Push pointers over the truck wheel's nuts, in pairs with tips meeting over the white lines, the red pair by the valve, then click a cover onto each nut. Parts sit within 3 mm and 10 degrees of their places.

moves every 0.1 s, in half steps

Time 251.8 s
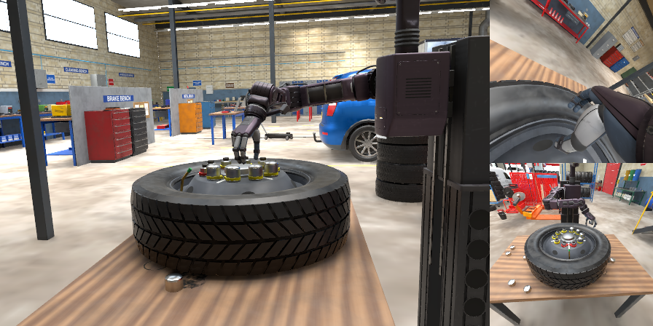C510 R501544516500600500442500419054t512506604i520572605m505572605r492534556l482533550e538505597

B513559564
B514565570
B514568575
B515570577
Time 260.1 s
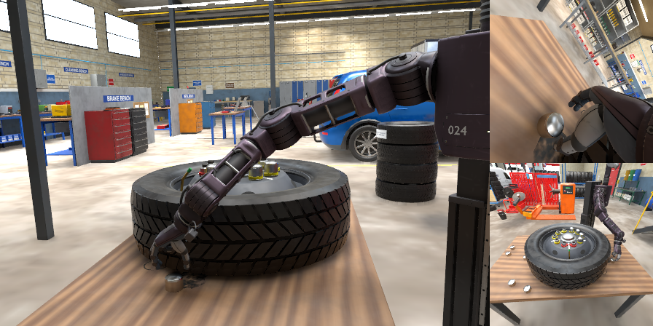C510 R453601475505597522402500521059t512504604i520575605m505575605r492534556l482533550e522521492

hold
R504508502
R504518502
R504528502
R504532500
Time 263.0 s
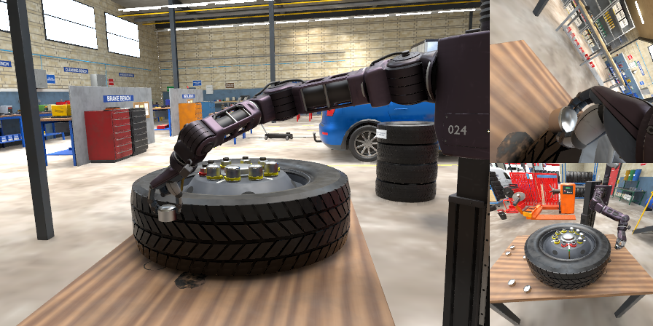C510 R451565480505597522402500521038t513514604i520565605m505563605r492536547l482535543e525506505

R500410532t501511498m500496499
R504416544t501508499i500494499m500498499
R509426558
R515442572
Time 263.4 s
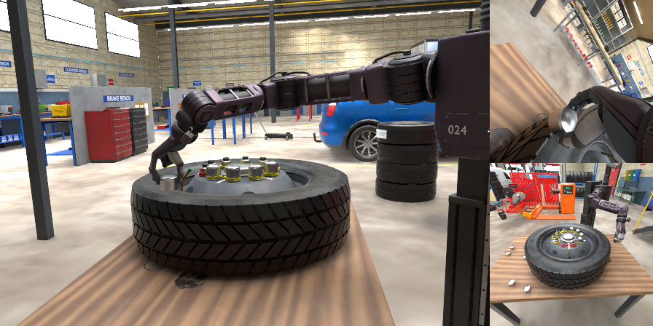C510 R452549490505597522402500521038t513514604i520565605m505563605r492536547l482535543e529500512

R517456582
R521470588
R521480590
R521488592
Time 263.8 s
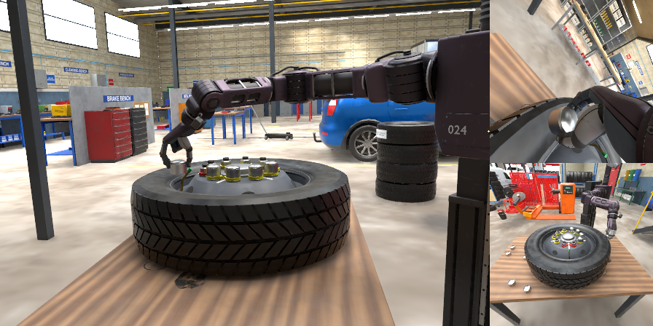C510 R456543508505597522402500521038t513514604i520565605m505563605r492536547l482535543e537496522

R521492592
R519494594
R519494594
R517494592e530496526
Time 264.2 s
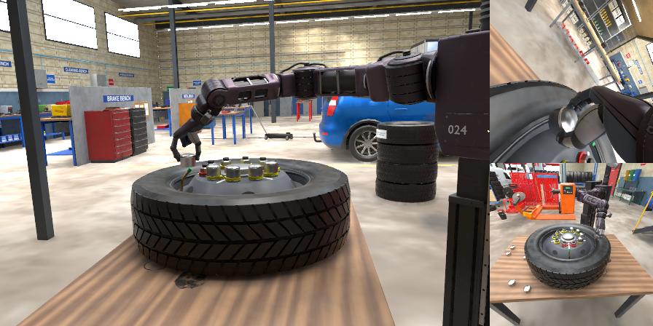C510 R459542527505597522402500521038t513514604i520565605m505563605r492536547l482535543e545493528

R517496592t502510499i499493500m500496500e528498518
R515498592t502512498m500496499e522500514
R515498592i498492499
R513500590t501512498m500496499
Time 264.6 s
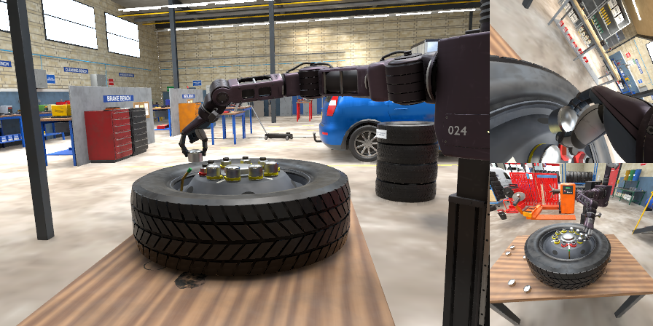C510 R462542546505598522402500521038t514514604i520565606m505563605r492536547l482535543e550493532

R513502594
R513506586
R511508572
R509510552
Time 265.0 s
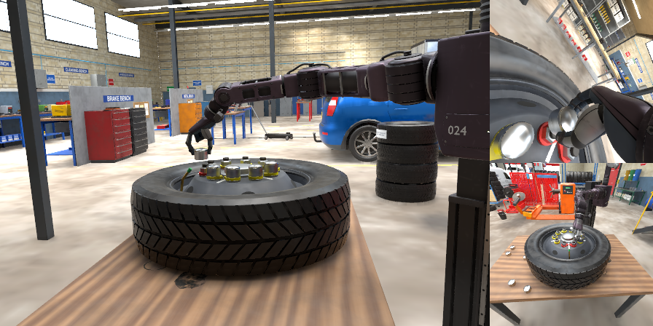C510 R464544563505598521402500521038t514514604i519565605m505563605r492536547l482535543e549494531

R504512534
R502514516
R502510504t500510499i500493499m500497499
R502506498t499508499i500494499m500498499
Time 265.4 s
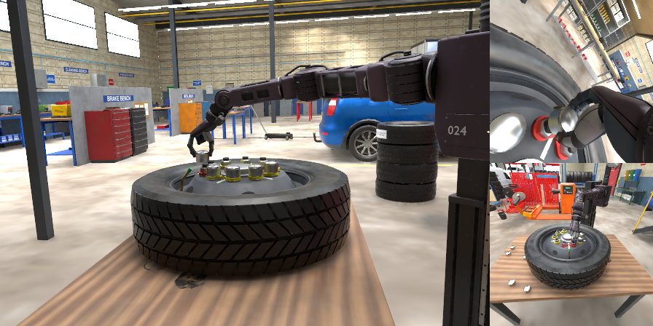C510 R464546567505597522402500521038t514514604i520565605m505563605r492536547l482535543e547495530

hold
R502500496
hold
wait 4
R502498494
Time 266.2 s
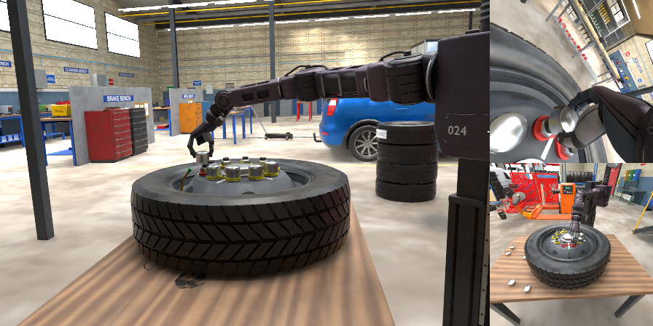C510 R464547567505597522402500521038t512514604i520565605m505563604r492536547l482535543e547495530

hold
Rt502509499
hold
hold
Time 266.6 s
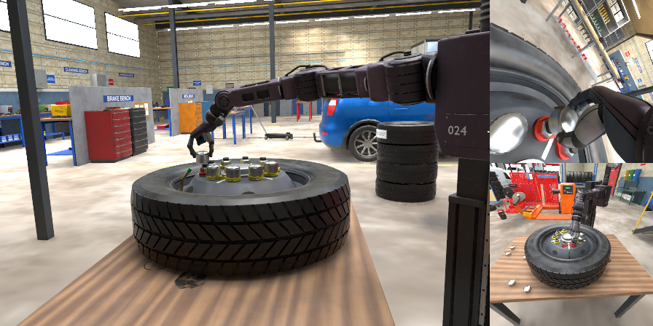C510 R464547567505597522402500521038t513514604i520565605m505563604r492536547l482535543e548495530

R508498498496500502500t501515498i499491499m500495499r500500501
R512498498494500504500t502523495i498487498m500491498
R514504498492500504500
R512512498492500502500t502524494i499485497m500490497r500500499
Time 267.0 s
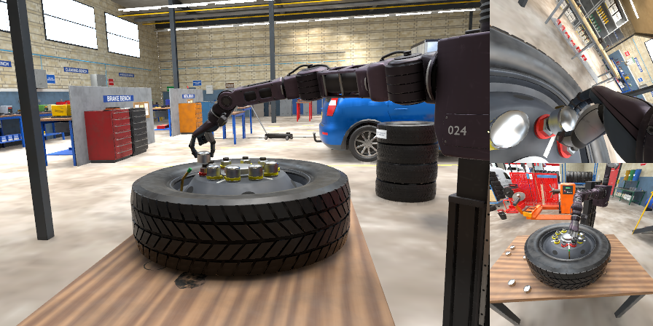C510 R466547567503598518402499521037t513515605i519565605m505563605r492536548l482535543e550494532

R508518498i499485497
R504520498
R502520496
R502520496
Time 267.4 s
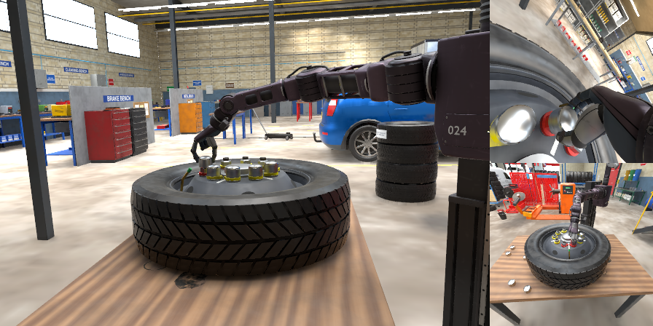C510 R467551567503599516402499521036t513515605i520565605m505562604r492536547l482535543e549495531

R502520496
R502520496
R502520496
R502520496
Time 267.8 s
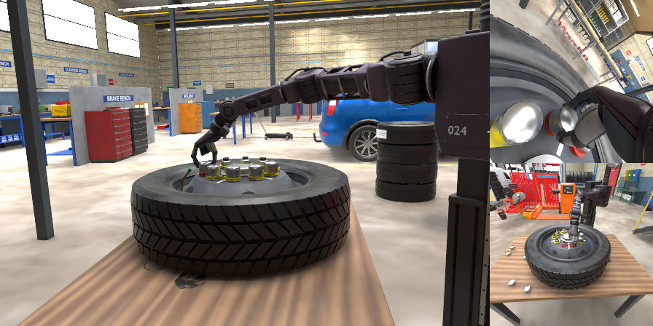C510 R467555567502599516402499521036t513515605i520565605m505562604r492536547l482535543e548496531

R502524496500500500500t503527492i498484496m500489497
R502528496t503530491i498482496m500487497
R500526496t504532489i498481496m500485496
hold
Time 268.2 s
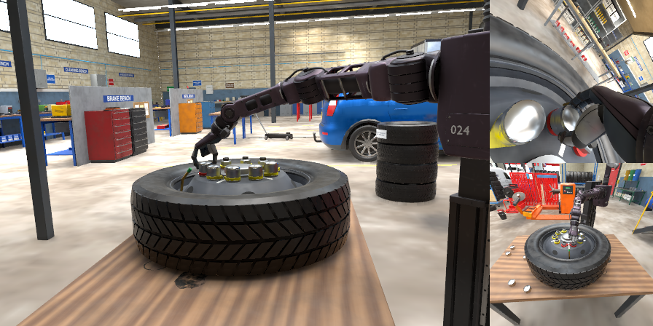C510 R467556567501599516402497522035t511516604i520565605m505563604r492536547l482535543e547496530

R500512496
R500500496
R500494496
R502488496
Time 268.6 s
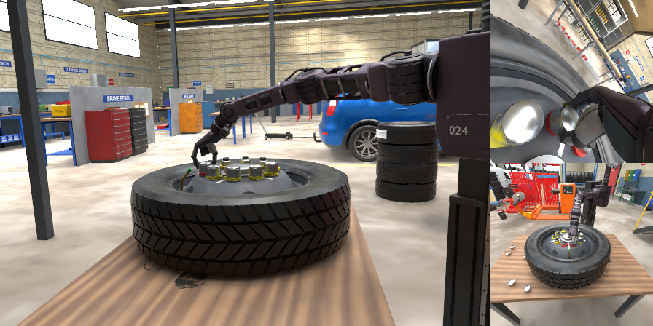C510 R466556567502599516402498522035t512515604i520565605m505562604r492536547l482535543e548496530

R502488496
hold
hold
hold
R504494494t501518496i499491499m500493498
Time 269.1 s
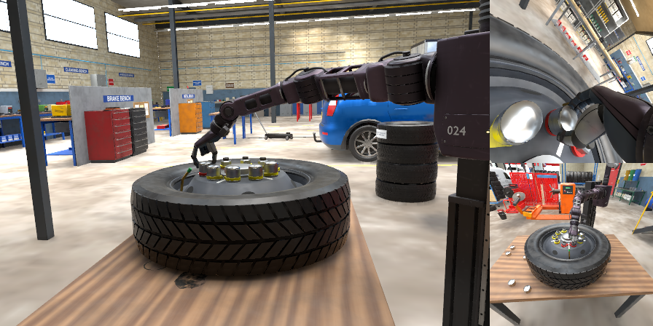C510 R466556567502599516402499521036t512515605i520564605m505562605r492536547l482535543e549496531

R504498494t499500500i500499500m500499500
Rt500498500i500502500m500502500
Rt500496500i500504500m500504500
Rt501489499i500510500m500510500r500500501l500500501
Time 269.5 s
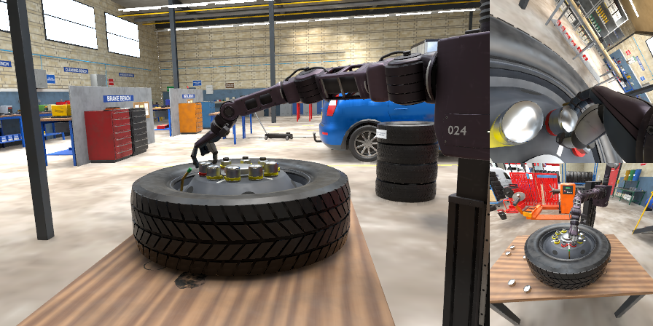C510 R467555567502599516402499521043t512512605i520568606m505566605r492536547l482535543e549495531

R502500496t501491500m500511500r500497503l500499503
Rt500495500i500503500m500506500r500498505
Rt500501500i500498500m500501500r500499503l500499505
R502498496t500502500m500498500r500500502
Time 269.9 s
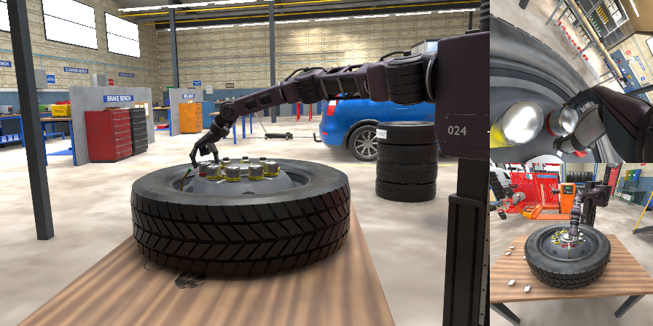C510 R467556567502599516402499521056t513505604i520573606m505573605r492534552l482533548e548496531

R502490496r500500502
R502476496
R502464486500496500500r500500502
R500456466500490500500r500500502l501500501
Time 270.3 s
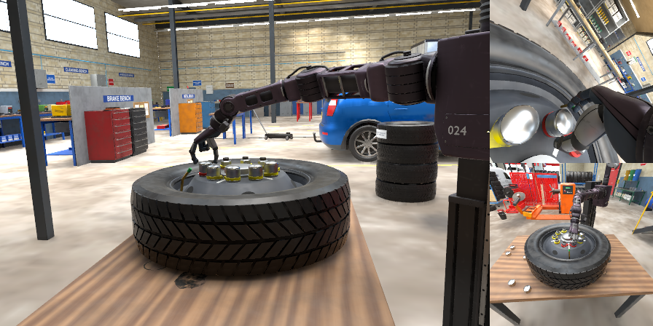C510 R466552566502599516402499521054t513506605i520572606m505572605r492533553l482533549e550495532

R499454438500482500500
R497458410500474500500e528494516
R497466394500468500500r500500501
R495472388500466500500
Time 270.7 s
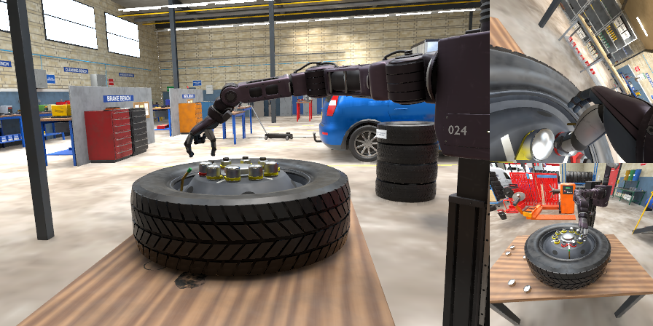C510 R466543548499599517400499501054t513506605i520572606m505572605r492533555l482533550e555493535

R495478388498464500500
R495478384498464498500
R495478386498466498500
R495478388498466498500
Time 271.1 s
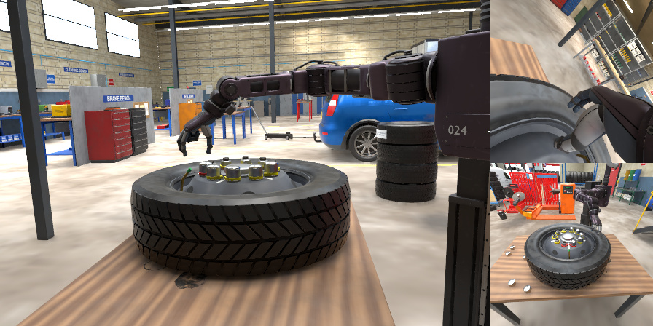C510 R464539526496599516403499477054t513506605i520572606m505572605r492533556l482533550e555492535

R495480386496466498500
R495484386496466498500
R495490388494468498500
R495496390494470496500
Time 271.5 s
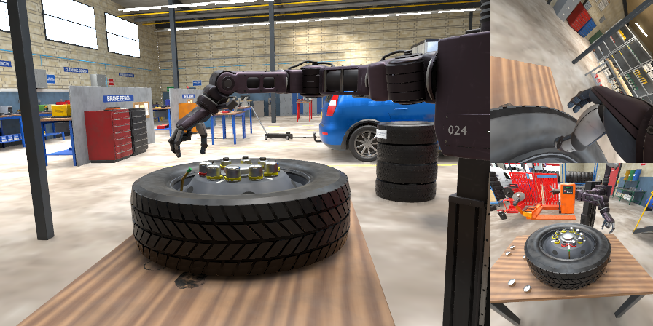C510 R463536503494599511410499456054t513506605i520572606m505572605r492533556l482533550e550493532

R493500388492472496500
R493506388492472494500
R493512388492472494500
R493516388492474494500
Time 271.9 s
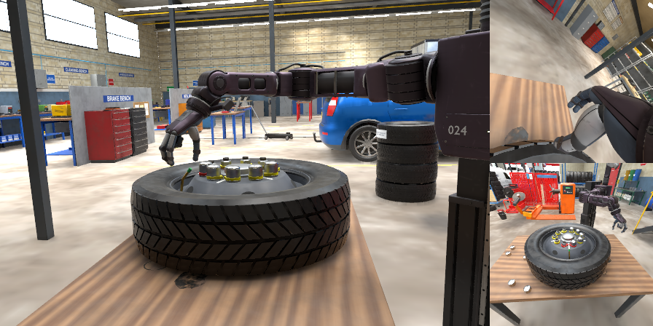C510 R462538481496600506421500439054t513506605i520572606m505572605r492533556l482533550e541495525

R493518400492476494500
R493520416492480494500
R495520440494486496500
R500520460496490498500
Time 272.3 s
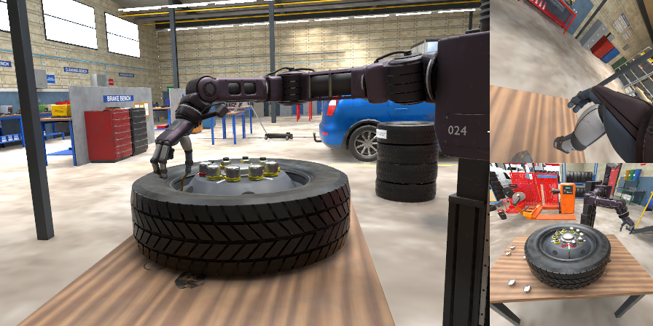C510 R460542465499600501429500429054t513506605i520572606m505572605r492533556l482533550e533497518

R502516478
R502512490500498500500
R502506496
R502502498
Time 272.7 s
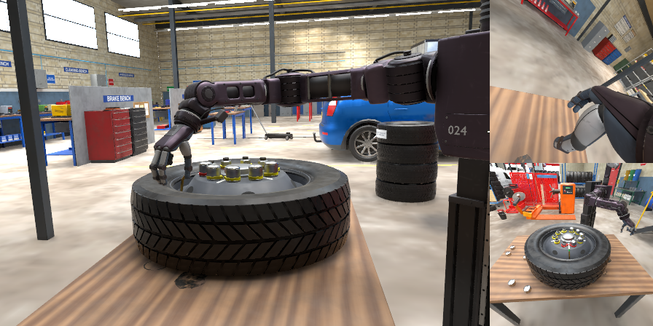C510 R460544463500600500430500428054t513506605i520572606m505572605r492533556l482533550e532498516

hold
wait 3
R502500502
hold
hold
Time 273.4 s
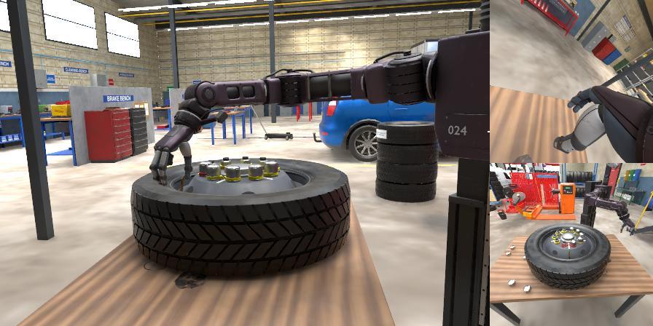C510 R460544464500600500430500428054t513506605i520572606m505572605r492533556l482533550e532498516

hold
B499500500
B497498501
B494496501
B491494502
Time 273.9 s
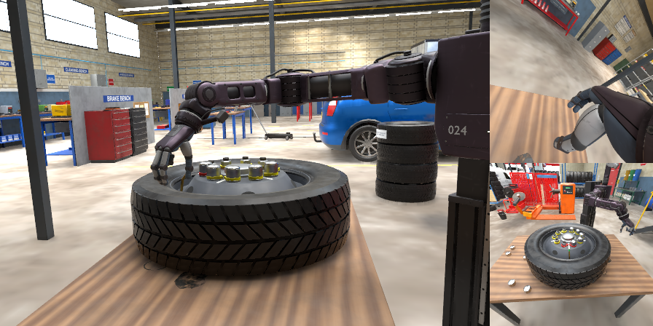C510 R461544465500600500430500428054t513506605i520572606m505572605r492533556l482533550e532498517

B487492502
B483490503
B480488504
B477485505
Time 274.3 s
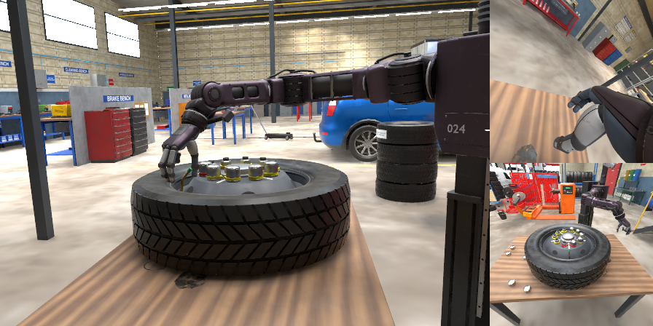C510 R464544471500600500431500427054t513506605i520572606m505572605r492533556l482533550e534498523

B474483505
B470481505
B467480506
B465478507
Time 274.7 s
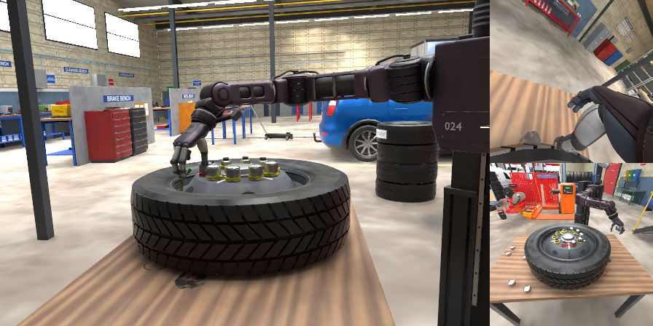C510 R469545482500600500432500426054t513506605i520572606m505572605r492533556l482533550e538498535

B462476507
B459474507
B456472508
B454471509
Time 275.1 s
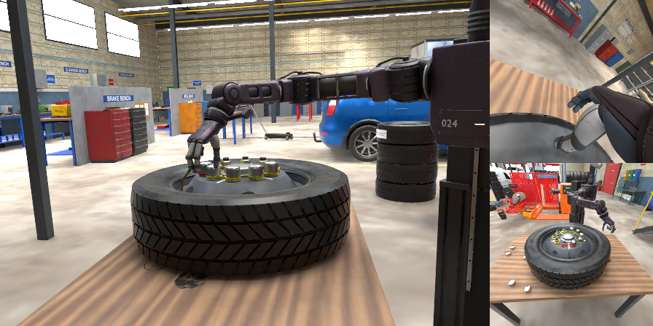C510 R475544497500600500434500425054t513506605i520572606m505572605r492533556l482533550e543498551

B451469510
B449468510
B446467510
B445466510
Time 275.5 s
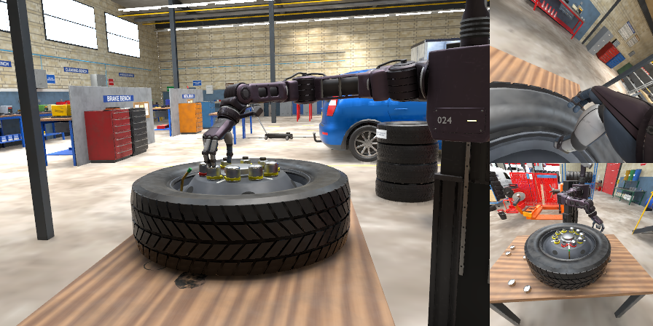C510 R482544514500600500436500423054t513506605i520572606m505572605r492533556l482533550e550498572

B443464511
B441462511
B440462511
B438460512
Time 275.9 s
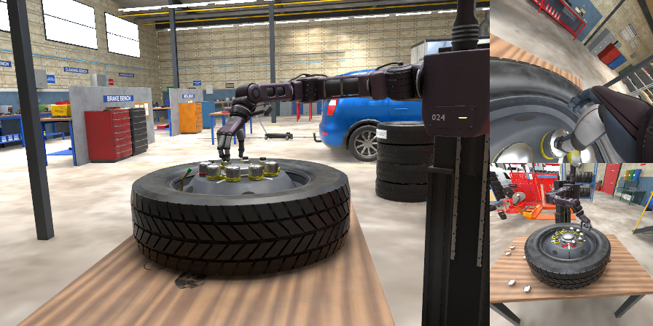C510 R492544539500600500439500421054t513506605i520572606m505572605r492533556l482533550e556498596

B437460512
B436460512
B435459512
B434458513
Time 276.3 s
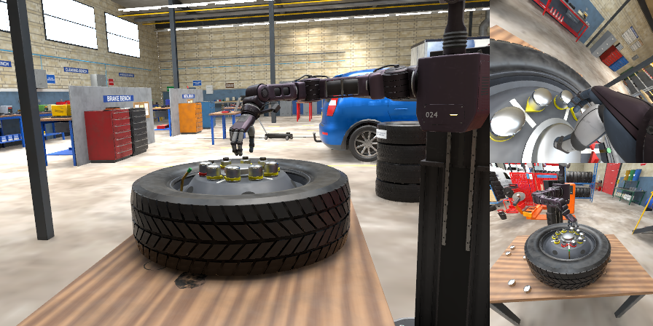C510 R500544563500600500442500419054t513506605i520572606m505572605r492533556l482533550e562498623

B433457513
B433458513
B431456513
B432457513
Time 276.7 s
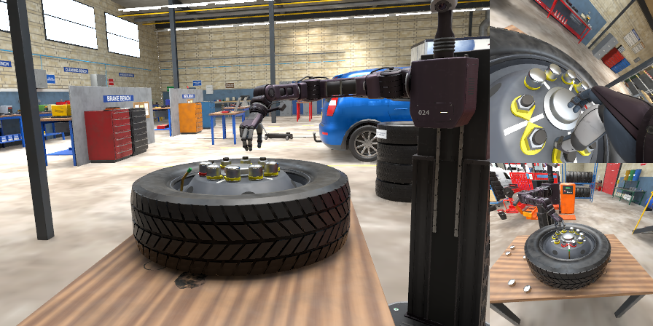C510 R507544589500600500445500417054t513506605i520572606m505572605r492533556l482533550e567498651

B432456513
B434458513
B433458513
B434458512
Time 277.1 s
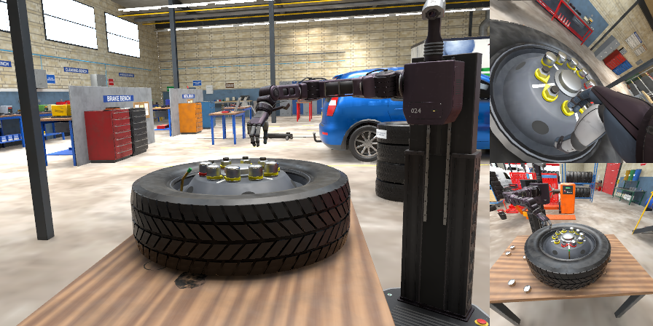C510 R514544616500600500448500415054t513506605i520572606m505572605r492533556l482533550e572498679

B434458512
B434458512
B435459513
B437460512
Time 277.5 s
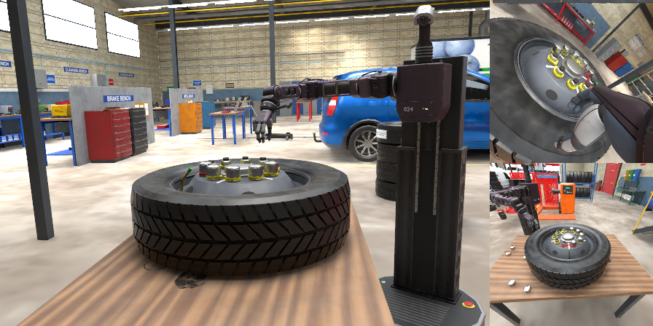C510 R520544642500600500451500413054t513506605i520572606m505572605r492533556l482533550e575498707

B439462512
B440462511
B442463511
B444464511
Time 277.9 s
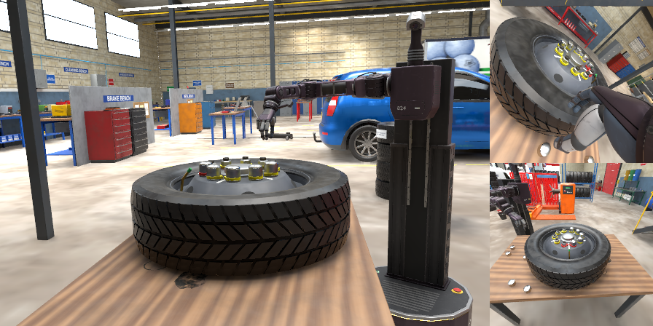C510 R524544665500600500454500411054t513506605i520572606m505572605r492533556l482533550e577498733

B446466511
B448467510
B450469509
B452470509
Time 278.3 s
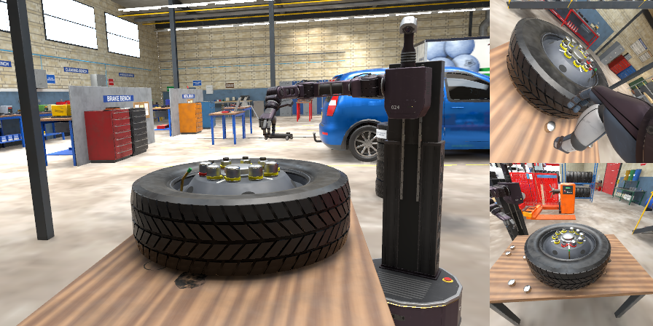C510 R527544685500600500456500410054t513506605i520572606m505572605r492533556l482533550e578498755

B454472508
B457473508
B460474508
B463476507
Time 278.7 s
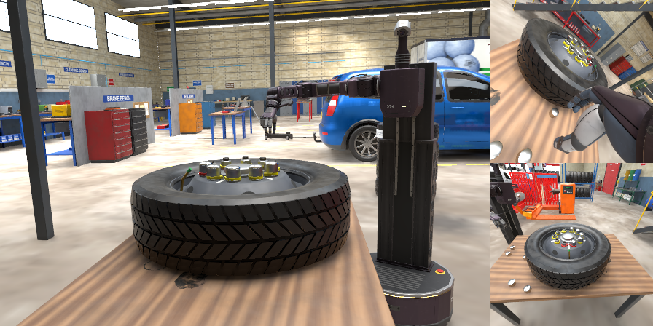C510 R529544702500600500458500409054t513506605i520572606m505572605r492533556l482533550e578498774

B466479506
B468481506
B471482506
B475484505
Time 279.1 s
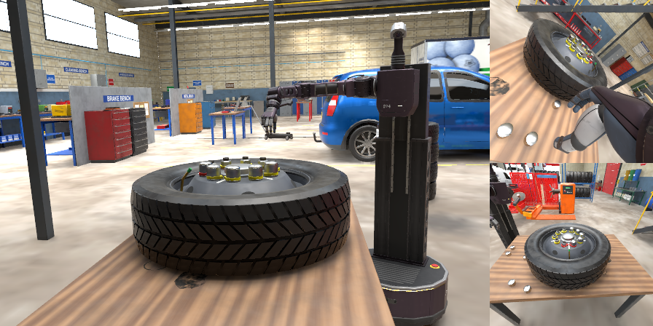C510 R530544715499600500460500408054t513506605i520572606m505572605r492533556l482533550e579498787

B478486504
B481488503
B485490503
B488493503
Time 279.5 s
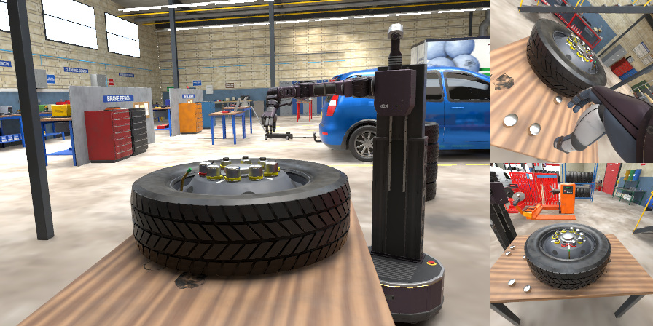C510 R531544722500600500461500408054t513506605i520572606m505572605r492533556l482533550e578498796

B491495502
B494497501
B498498500
B500496502
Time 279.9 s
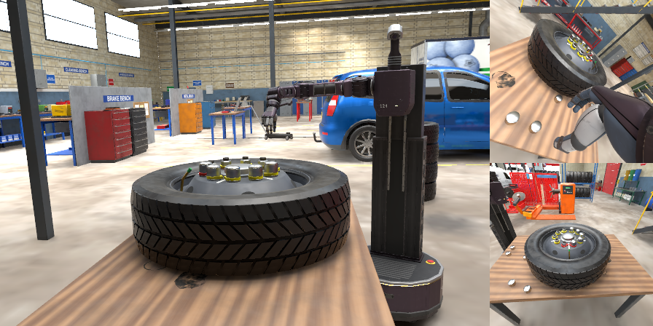C510 R531544724500600500461500408054t513506605i520572606m505572605r492533556l482533550e578498798

B501491506
B501485511
B501479515
B501473519
